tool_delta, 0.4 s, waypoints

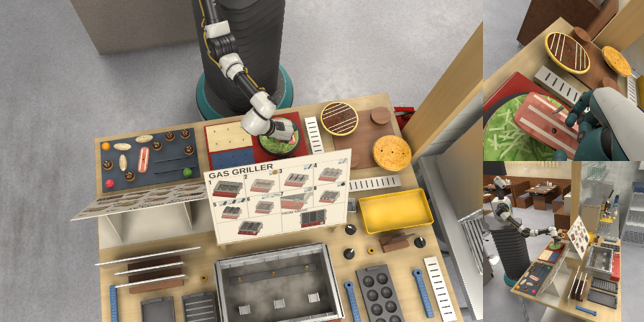R 114 1470 689, 0 100 5, 98 -1 18, 18, tips 16 24 106, 17 70 108, 6 45 63, -10 43 56, -22 42 51. Base. Camera 1538, -2 93 37, 100 2 0

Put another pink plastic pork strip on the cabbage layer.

R500500516500500499485t501511496i502489496m500500500r500500500l500500500 B500500500
